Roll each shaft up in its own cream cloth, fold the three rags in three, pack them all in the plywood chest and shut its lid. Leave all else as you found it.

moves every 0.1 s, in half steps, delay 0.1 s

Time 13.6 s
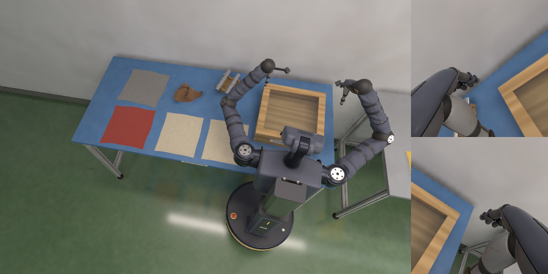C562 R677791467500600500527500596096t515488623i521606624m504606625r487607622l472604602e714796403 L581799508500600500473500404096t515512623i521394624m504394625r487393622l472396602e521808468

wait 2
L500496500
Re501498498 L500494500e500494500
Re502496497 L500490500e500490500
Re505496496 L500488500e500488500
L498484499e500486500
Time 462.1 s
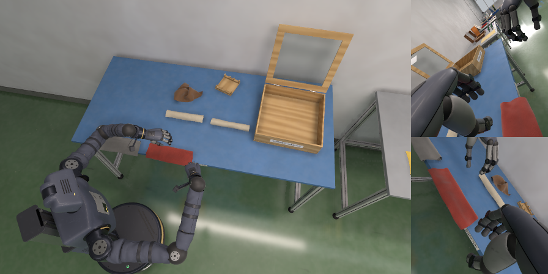C562 R473830360500599510474490596040t515520624i521574625m504575625r487575621l473577609e455809260 L437829408542591497410542508040t515480625i521426626m504426625r487425622l472423609e342843443

B514499431
B513499436
B512499441
B511499447
L499500502 B510499454
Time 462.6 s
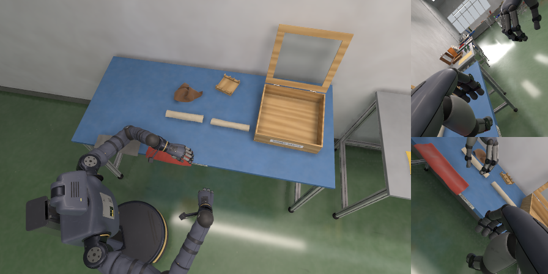C562 R486830329502599510496490599040t515520624i521574625m504575625r487575621l473577609e447809238 L462829384540591488414542528040t515480624i521426626m504426625r487425622l472423609e373843440

R499498502 B508499461
B507499469
R498498503 L498498503 B505500476
B503500484
R499500504 B502500492
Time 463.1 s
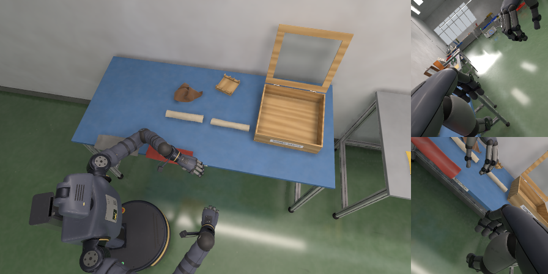C562 R491829308504599509511490599040t515520624i521574625m504575625r487575621l473577609e439809224 L476829366538591482419542540040t515480624i521426626m504426625r487425622l472423609e396843434

Re498494499 B503500498
L499500502 B508500500
B517500501
B526500501
B534500501
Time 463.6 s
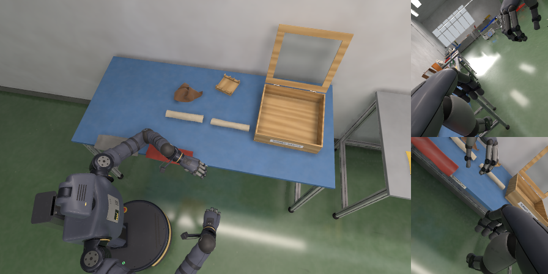C562 R495829308504599509512490599040t515520624i521574625m504575625r487575621l473577609e445808224 L480829366538591482419542541040t515480625i521426626m504426625r487425622l472423609e403843435

B541500501
B548500502
B554500501
B559500501
B563500501
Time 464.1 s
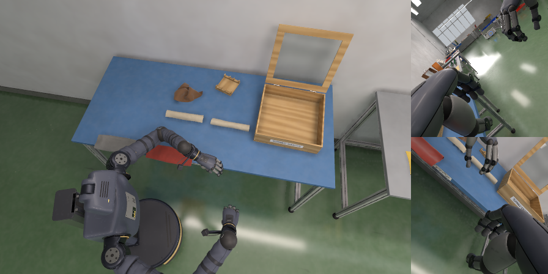C562 R521829311504599509512490599040t515520624i521574625m504575625r487575621l473577609e472808228 L506829370538591482419542541040t515480625i521426626m504426625r487425622l472423609e430843439

B566500501
B569500501
B570500501
B570500501
B569500500
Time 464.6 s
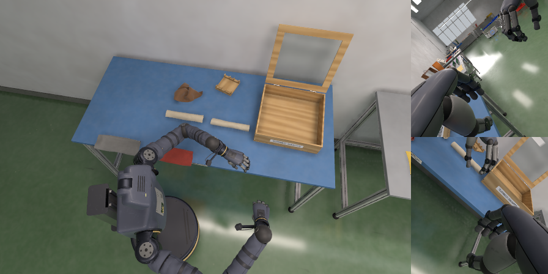C562 R558829317504600509511490599040t515520624i521574625m504575625r487575621l473577609e510808234 L543829376538591482419542541040t515480625i521426626m504426625r487425622l472423609e467843445

B566500500
B563500500
B559500501
B554500501
B548500500
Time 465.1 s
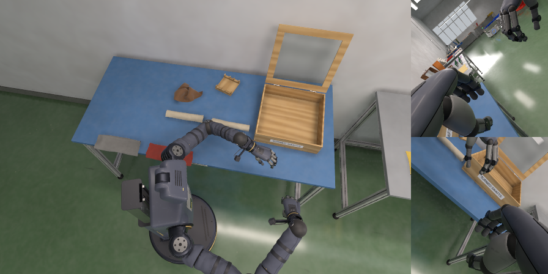C562 R589830322504600509511490599040t515520624i521574625m504575625r487575621l473577609e538808238 L574829380538591482419542541040t515480625i521426626m504426625r487425622l472423609e494843449

B541500500
B533500500
B526500500
B518500500
B509500500
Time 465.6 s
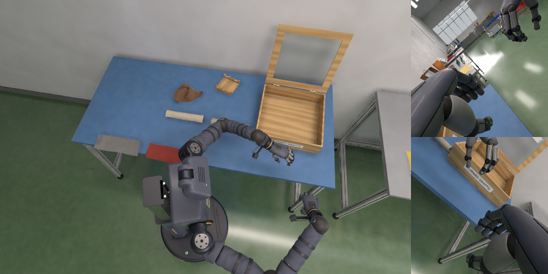C562 R611830326504600509511490599040t515520624i521574625m504575625r487575621l473577609e560808242 L596829384538591482419542541040t515480624i521426626m504426625r487425622l472423609e517843452

B502500502
B501500506
B502500513
B504500520
B506500526
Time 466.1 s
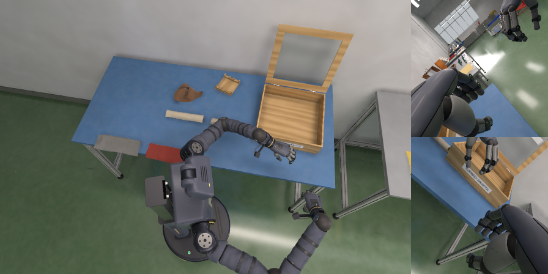C562 R613829330504599510508490599040t515520624i521574625m504575625r487575621l473577609e565808246 L596829388538591483418542538040t515480624i521426626m504426625r487425622l472423609e514843454

L500500503 B508500532
R499500502 B509500539
L498500503500498500500 B510500545
R500500503 B511500550
B513501555
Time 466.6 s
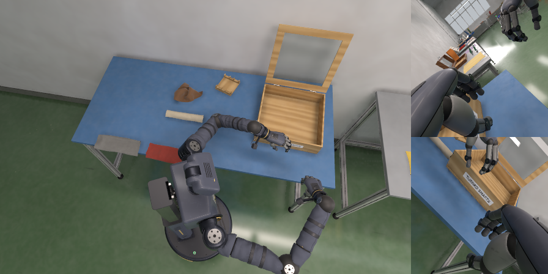C562 R617830353502599510494490599040t515520624i521574625m504575625r487575621l473577609e582808264 L592829408540591489413542526040t515480624i521426626m504426625r487425622l472423609e499843462

B514501560
B515501564
R499500502 B515501568
B516501573
B517501576
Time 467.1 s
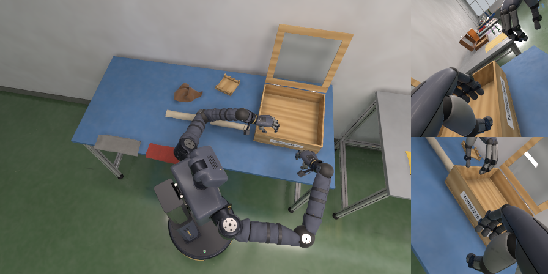C562 R616830387500599510473490596040t515520624i521574625m504575625r487575621l473577609e600808290 L580829436542591498409542506040t515480625i521426626m504426625r487425622l472423609e480843469

L499500502 B518501578
R499500502 L499500502 B519501581
B519502583
B519502584
B519502584
